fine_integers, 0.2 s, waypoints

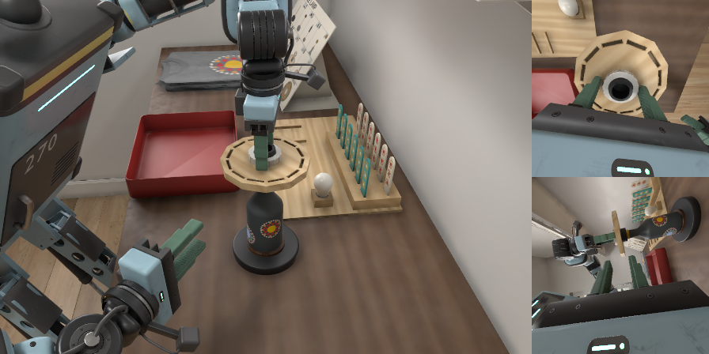R 434 -174 229, 28 96 -1, 0 -1 -100, 30. L 495 33 252, 1 0 -100, 7 -100 0, 67. Base. Camera 633 -608 695, -16 78 -61, 98 20 -1
43404,-17449,22945,-15680,2211,-2261,2986,49539,3323,25238,-31381,-1111,-192,6672,0,0,0

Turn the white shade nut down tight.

43390,-17465,22945,-15681,2210,-2262,2986,49577,3327,25245,-30399,-8131,-170,6672,3,0,0
